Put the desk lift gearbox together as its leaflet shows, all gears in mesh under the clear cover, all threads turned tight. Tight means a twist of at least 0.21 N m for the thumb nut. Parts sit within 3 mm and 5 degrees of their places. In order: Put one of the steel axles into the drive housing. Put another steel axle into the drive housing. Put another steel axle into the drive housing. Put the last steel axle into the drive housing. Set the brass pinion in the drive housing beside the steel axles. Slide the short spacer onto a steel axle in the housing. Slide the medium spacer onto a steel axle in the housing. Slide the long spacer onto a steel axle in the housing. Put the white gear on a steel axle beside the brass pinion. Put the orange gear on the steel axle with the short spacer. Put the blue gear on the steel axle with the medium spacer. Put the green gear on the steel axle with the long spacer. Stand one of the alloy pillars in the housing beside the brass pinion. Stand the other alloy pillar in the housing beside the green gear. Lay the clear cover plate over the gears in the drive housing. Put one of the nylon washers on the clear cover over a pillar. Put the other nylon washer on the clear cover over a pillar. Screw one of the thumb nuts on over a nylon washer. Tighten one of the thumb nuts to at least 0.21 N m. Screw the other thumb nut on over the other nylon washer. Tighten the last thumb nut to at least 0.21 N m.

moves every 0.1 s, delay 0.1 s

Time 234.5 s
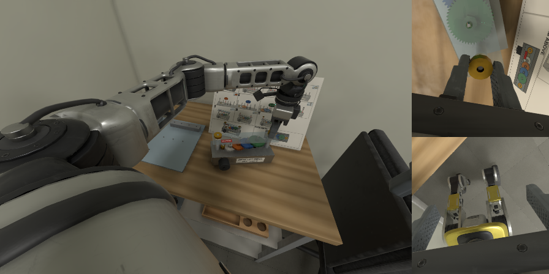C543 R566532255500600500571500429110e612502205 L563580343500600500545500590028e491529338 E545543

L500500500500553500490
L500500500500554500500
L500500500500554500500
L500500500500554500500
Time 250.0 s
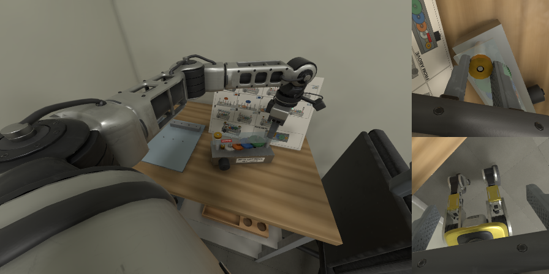C543 R566532255500600500571500429110e612502205 L563580343500600500433500426027e491529338 E545543

L500501500500554500500
L500501500500553500500
L500501500500553500500
L500501500500554500500
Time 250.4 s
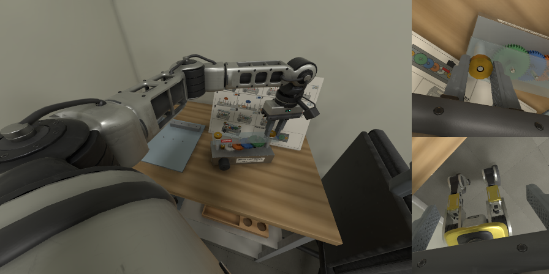C543 R566532255500600500571500429110e612502205 L563581343500600500400500496027e491529338 E545543

L500501500500554500500
L500501500500554500500
L500501500500554500500
L500501500500554500500
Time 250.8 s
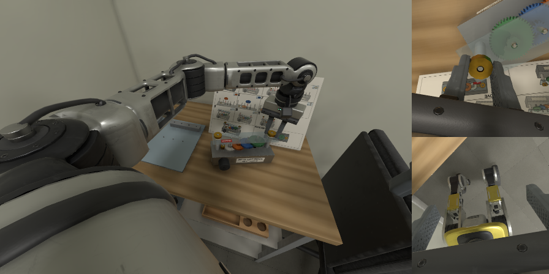C543 R566532255500600500571500429110e612502205 L563581343500600500428500569027e491529338 E545543

L500501500500550500511
L500500500500531500500
L500500500500512500500
L500500500500502500500
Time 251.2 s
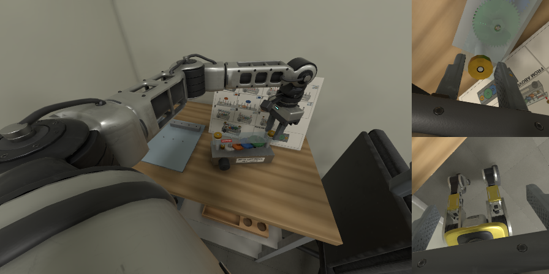C543 R566532255500600500571500429110e612502205 L563581343500600500477500597038e491528338 E545543

L500500500500496500500
L500500501500477500500e500495501
L500500501500458500500
L500499500500448500500
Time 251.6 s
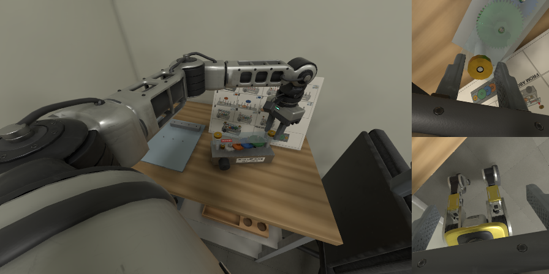C543 R566532255500600500571500429110e612501205 L563580343500600500456500590038e491527338 E545543

L500499500500446500500
L500500500500446500500
L500501500500447500500
L500500500500447500500
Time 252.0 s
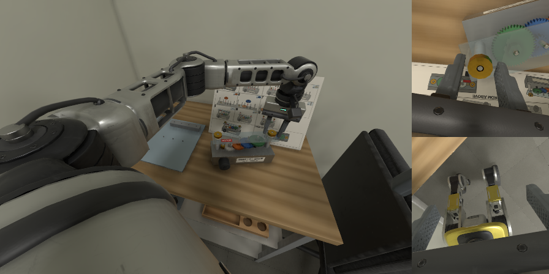C543 R566531255500600500571500429110e611501205 L563580343500600500405500532038e491527338 E545543

L500500500500446500500
L500500500500446500500
L500500500500447500500
L500500500500447500500
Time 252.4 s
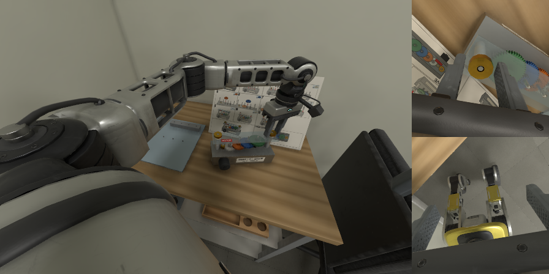C543 R566531255500600500571500429110e611501205 L563580343500600500411500455038e491527338 E545543

L500500499500446500500
L500500499500446500500
L500500500500447500500
L500500501500447500500
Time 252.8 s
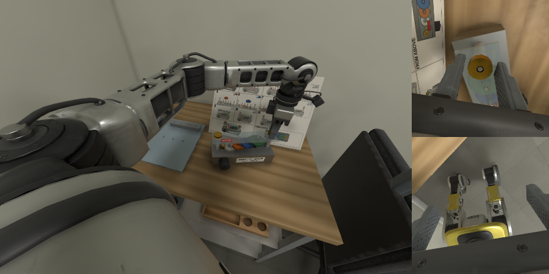C543 R566532255500600500571500429110e611501205 L563580343500600500470500405038e491528338 E545543

L500500500500446500500
L500500500500446500500
L500500500500446500500
L500501500500446500500
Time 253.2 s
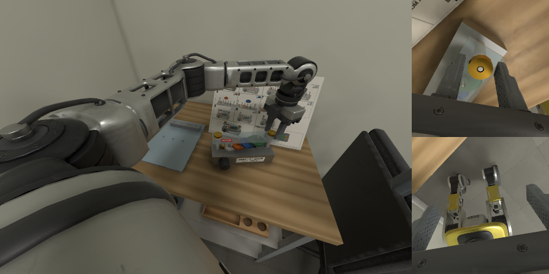C543 R566532255500600500571500429110e611501205 L563580343500600500548500412038e491528338 E545543

L500501500500447500500
L500500500500447500500
L500499500500446500500
L500500500500446500500
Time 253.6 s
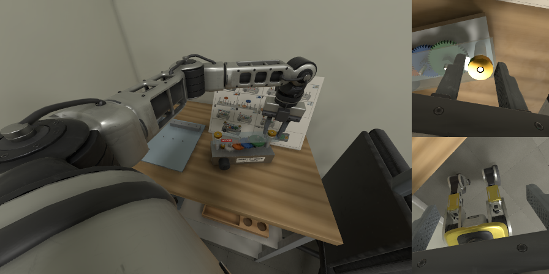C543 R566532255500600500571500429110e611501205 L563580343500600500596500473038e490529338 E545543

L500500500500447501500
L500500500500447501500
L500500500500446500500
L500500500500446500500
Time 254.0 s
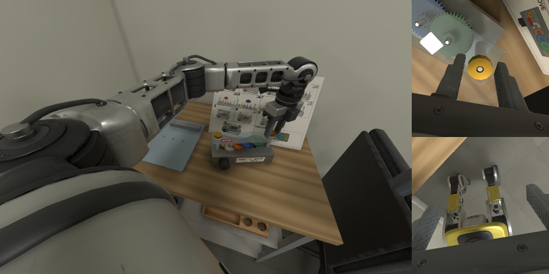C543 R566532255500600500571500429110e611501205 L563580343500600500587500550038e491529337 E545543

L500500500500450500500
L500500500500469500500
L500500500500489500500
hold
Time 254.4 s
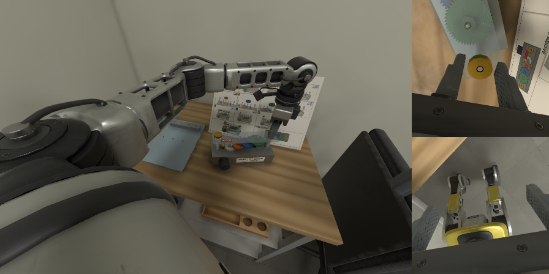C543 R566532255500600500571500429110e611501205 L563580343500600500546500589038e491529337 E545543

L500500500500500500481
hold
hold
hold
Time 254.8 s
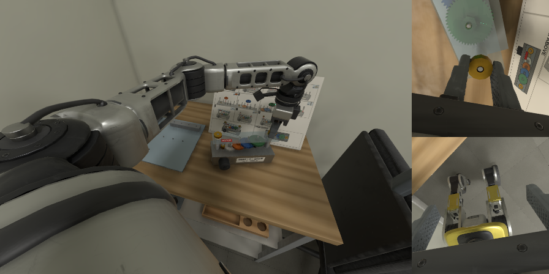C543 R566532255500600500571500429110e611501205 L563580343500600500545500589027e491530337 E545543

L500500500
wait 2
L500500500500522500500
L500500500500545500500
L500500500500554500500
L500500500500554500500
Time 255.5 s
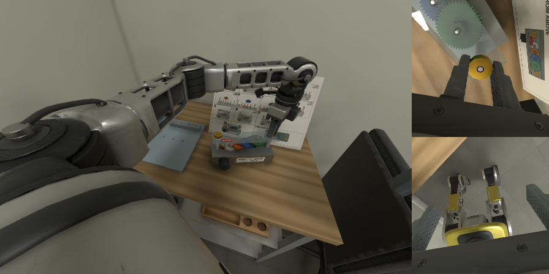C543 R566532255500600500571500429110e611501205 L563580343500600500578500563027e491529337 E545543

L500500500500554500500
L500500500500554500500
L500500500500554500500
L500500500500554500500
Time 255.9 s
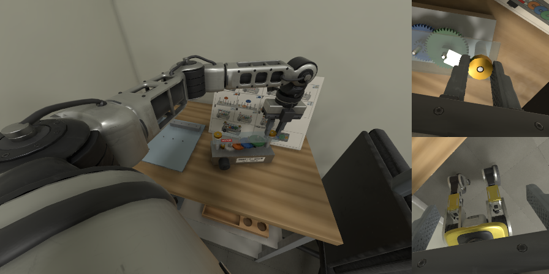C543 R566532255500600500571500429110e611501205 L563580343500600500599500488027e491529337 E545543

L500500500500554500500
L500500500500554500500
L500500500500555500500e500497500
L500500500500555500500
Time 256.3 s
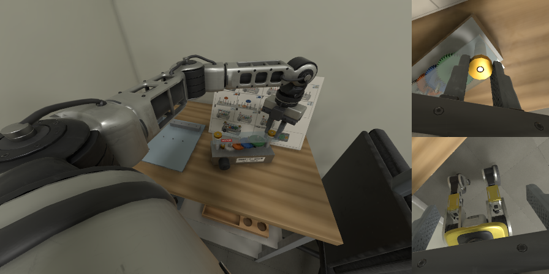C543 R566532255500600500571500429110e611501205 L563580343500600500560500420027e491529338 E545543

L500500500500554500500
L500500500500554500500
L500500500500554500500
L500500500500554500500
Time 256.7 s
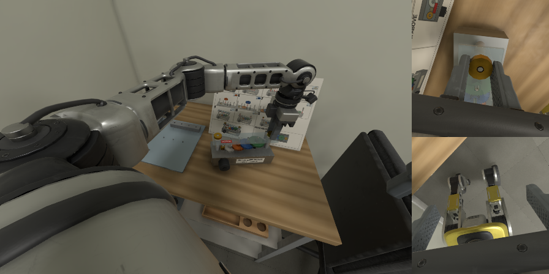C543 R566533255500600500571500429110e612502205 L563582343500600500483500401027e491529338 E545543

L500500500500554500500
L500500500500555500500
L500500500500555500500
L500500500500551500500
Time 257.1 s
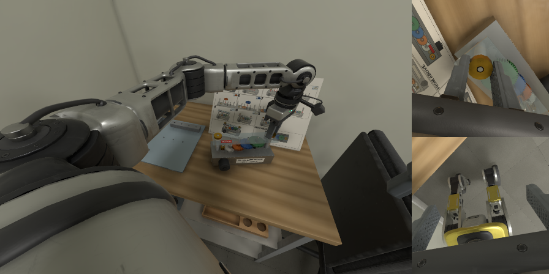C543 R566533255500600500571500429110e612502205 L563582343500600500418500443027e491529338 E545543

L500500500500533500500
L500500500500513500500
hold
hold
